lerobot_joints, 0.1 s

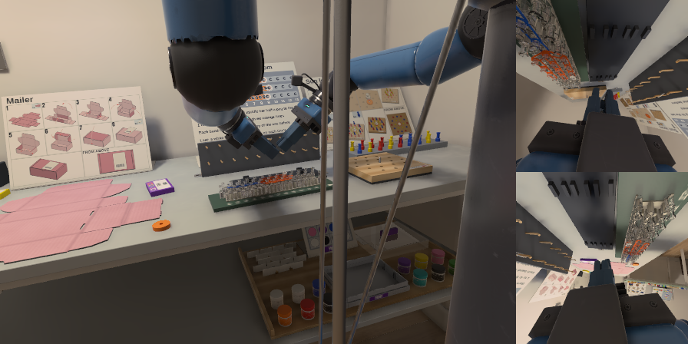R joints -24 19 69 45 -73 82, 500 135 104, -4 72 -69, -92 -30 -26, 1. L joints 16 -2 93 46 -80 80, 493 169 91, 38 -63 -68, 93 27 26, 12. Torso joints 755. Base. Camera -223 172 250, 96 4 -28, 2 -100 -8
{"right_j1.pos": -23.8, "right_j2.pos": 18.8, "right_j3.pos": 68.7, "right_j4.pos": 45.1, "right_j5.pos": -73.4, "right_j6.pos": 81.8, "right_grip.pos": 1, "left_j1.pos": 15.8, "left_j2.pos": -2.0, "left_j3.pos": 93.0, "left_j4.pos": 45.9, "left_j5.pos": -79.6, "left_j6.pos": 80.4, "left_grip.pos": 13, "t1.pos": 755.1, "forward.pos": 0.0, "left.pos": 0.0, "turn_left.pos": 0.0}

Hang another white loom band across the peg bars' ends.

{"right_j1.pos": -23.8, "right_j2.pos": 18.8, "right_j3.pos": 68.8, "right_j4.pos": 45.1, "right_j5.pos": -73.4, "right_j6.pos": 81.8, "right_grip.pos": 5, "left_j1.pos": 16.1, "left_j2.pos": -2.2, "left_j3.pos": 93.7, "left_j4.pos": 45.9, "left_j5.pos": -80.2, "left_j6.pos": 80.5, "left_grip.pos": 13, "t1.pos": 755.1, "forward.pos": 0.0, "left.pos": 0.0, "turn_left.pos": 0.0}
